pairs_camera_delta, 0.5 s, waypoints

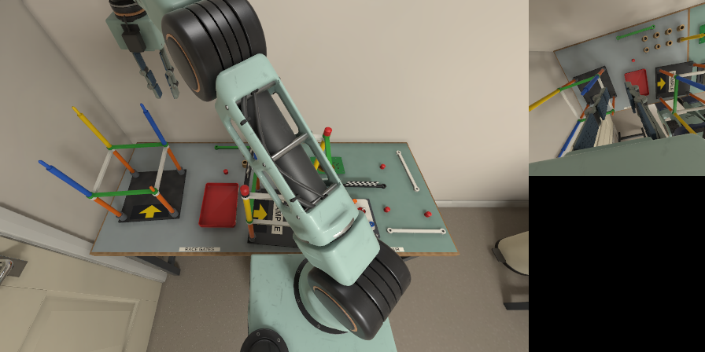R -279 -244 602, 0 54 84, 100 0 0, 38. Base. Head 0 57. Camera 807, 0 -54 -84

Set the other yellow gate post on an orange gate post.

position x=+0 y=+0 z=+0 rotation rx=-0.1 ry=+0.1 rz=-0.1 | base forward=+0 left=-57 turn_left=+0.0 | head pan=-0.1 tilt=-0.1
